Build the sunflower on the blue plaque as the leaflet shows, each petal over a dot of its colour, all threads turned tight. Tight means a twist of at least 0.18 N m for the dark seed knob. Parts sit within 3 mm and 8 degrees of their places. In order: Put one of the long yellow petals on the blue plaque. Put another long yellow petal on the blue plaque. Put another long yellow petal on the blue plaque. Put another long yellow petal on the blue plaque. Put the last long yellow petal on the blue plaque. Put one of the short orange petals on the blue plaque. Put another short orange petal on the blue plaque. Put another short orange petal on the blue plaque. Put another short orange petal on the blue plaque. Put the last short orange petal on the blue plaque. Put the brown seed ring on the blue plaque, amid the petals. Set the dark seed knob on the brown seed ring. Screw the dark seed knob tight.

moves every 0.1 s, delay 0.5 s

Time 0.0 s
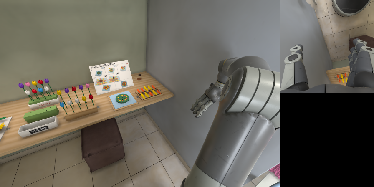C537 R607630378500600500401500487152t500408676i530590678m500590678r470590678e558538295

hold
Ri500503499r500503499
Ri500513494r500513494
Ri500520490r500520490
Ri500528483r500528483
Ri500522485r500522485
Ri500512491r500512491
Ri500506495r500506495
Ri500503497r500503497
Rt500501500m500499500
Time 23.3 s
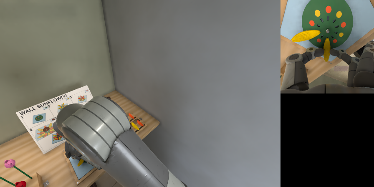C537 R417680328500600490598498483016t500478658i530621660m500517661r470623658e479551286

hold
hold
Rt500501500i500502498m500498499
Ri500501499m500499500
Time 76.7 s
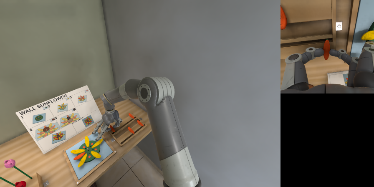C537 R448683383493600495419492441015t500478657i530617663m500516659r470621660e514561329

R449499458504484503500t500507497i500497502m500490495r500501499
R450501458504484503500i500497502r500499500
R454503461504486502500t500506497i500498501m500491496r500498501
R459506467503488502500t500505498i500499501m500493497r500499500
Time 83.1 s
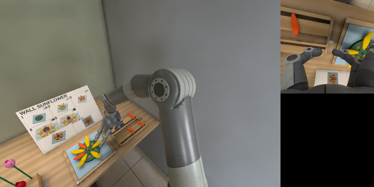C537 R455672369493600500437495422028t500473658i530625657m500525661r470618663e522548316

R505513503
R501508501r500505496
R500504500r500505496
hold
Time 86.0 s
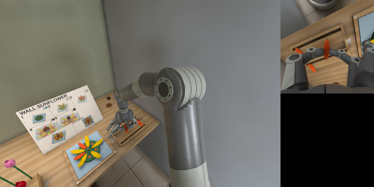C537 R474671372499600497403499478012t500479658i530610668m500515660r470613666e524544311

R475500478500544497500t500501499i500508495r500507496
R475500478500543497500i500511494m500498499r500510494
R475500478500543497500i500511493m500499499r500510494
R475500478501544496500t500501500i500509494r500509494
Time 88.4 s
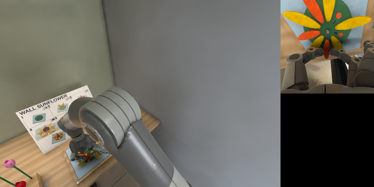C537 R426678330507599490590498544013t500479658i530615665m500516661r470616664e485549291

R500502501497500498500
R500503502496500498500
R500503501m500497499r500505496
R500502500i500499500
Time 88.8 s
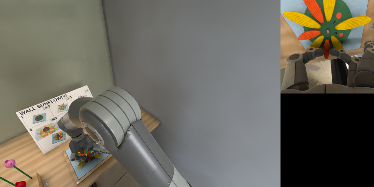C537 R426678330507599490590498544013t500479658i530617663m500516661r470616665e485549291

R501502499
R501502500
R500502500
R500503500t500501499i500501500m500498499
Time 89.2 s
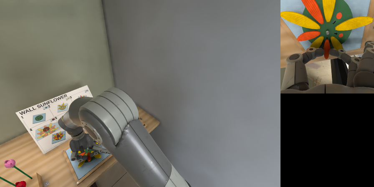C537 R426679330509599486590498544013t500479658i530618663m500516661r470615665e484551293

R500503500i500502499r500503497
R500502500
R500502500
Rt500502499m500497499r500504497
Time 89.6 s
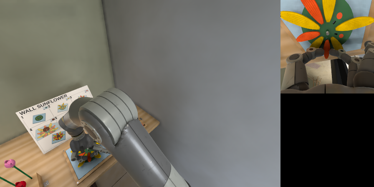C537 R426680330510599486590498544013t500479658i530617663m500516661r470618663e483552294

Ri500499501r500504497
R500500500i500498502r500503497
Ri500497502
Ri500499500
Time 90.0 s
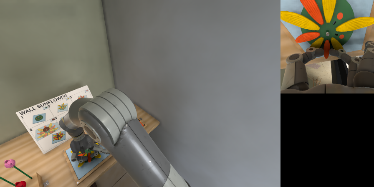C537 R426681330510599486590498544014t500479658i530618662m500516661r470617664e483552294

Rt500501499i500501499m500498499r500501500
Rt500501500m500499500
Rt500499500i500501500m500501500r500499501
Rt500497500m500503500
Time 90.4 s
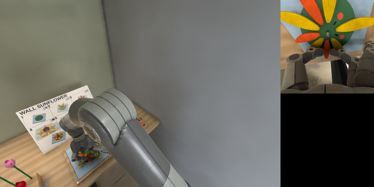C537 R426681330509599486590498544014t500479658i530618663m500516661r470619662e483552294

Rt500495500m500505500
Rt500494500i500502498m500509500r500502498
Rt500496500i500505496m500507499r500504496
Rt500498500m500504499r500505496
Rr500504497
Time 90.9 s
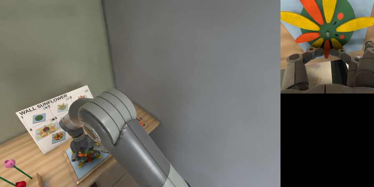C537 R426682330509599486590498544014t500479658i530618662m500516661r470620661e483552294

Ri500505496r500502498
Ri500504496
Rr500501499
R500498500r500505496
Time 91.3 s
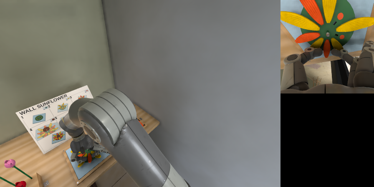C537 R426681330509599486590498544026t500474658i530618663m500524661r470620661e483552294

R500493500r500505496
R501487500500499500500
R502481501500498500500
R505480507499492501500
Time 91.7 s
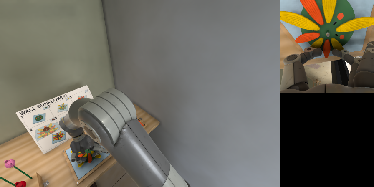C537 R426681330509599486590498544028t500473658i530623659m500525660r470621660e483552294

R512486518499479504500
R519493528498469505500
R522497534498462506500
R523499537498458507500
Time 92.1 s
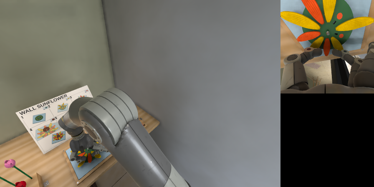C537 R426678330509599486589498545028t500473658i530625657m500525660r470625657e484551293

R525500537498458506500
R525500537498458506500
R524500536499457506500
R524500537499457506500
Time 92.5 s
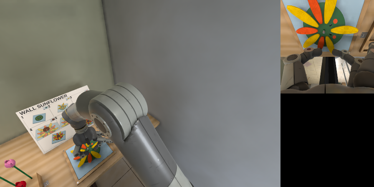C537 R431672337509599487573503569028t500473658i530625657m500525660r470623658e489549296

R524500537499457505500
R524500537500457505500
R524500536500458505500
R525500536500458505500
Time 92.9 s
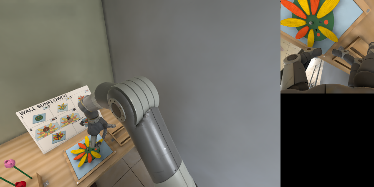C537 R441672354506599489516510598028t500473658i530625657m500525660r470623658e497549305

R524500537500457505500
R524500537501457504500
R524500537501457504500
R524500537501458504500
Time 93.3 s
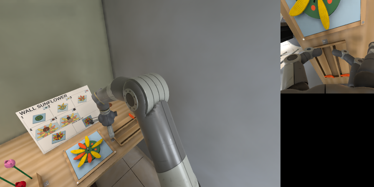C537 R452672370504600491451510587028t500473658i530625657m500525660r470623658e505551314

R524502537502458504500
R524504536502458503500e525517522
R523507535502459503500e525520523
R523514535502460503500e520522521
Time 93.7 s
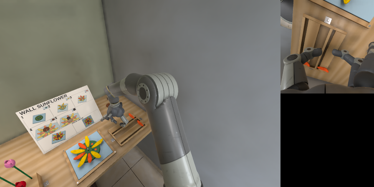C537 R462672387502600494408505538028t500473658i530625657m500525660r470623658e514555323

R519518529502466502500e514522518
R512519518502479501500e509517513
R506516508502490500500
R501510503501496500500
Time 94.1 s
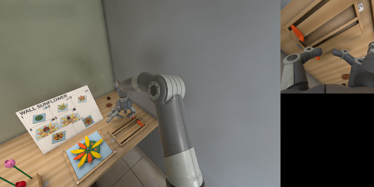C537 R473673403500600496403499474028t500473658i530625657m500525660r470623658e524561332

R499506500
R500503500
R500502499
hold
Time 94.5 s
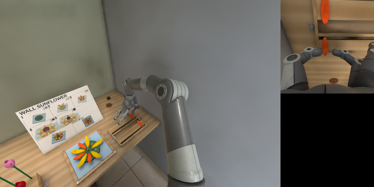C537 R481680415498600497427497432028t500473658i530625657m500525660r470623658e530571340

hold
hold
R500503499t500504500m500496500
R500506499t500505500m500495500
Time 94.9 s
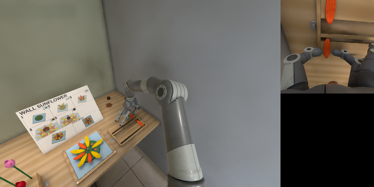C537 R481683416498600498430497429028t500473658i530625657m500525660r470623658e531572342

R500505499500501500500t500505500m500495500
R500502499t500504500m500495500
Rt500503500m500496500
Rt500498500m500499500
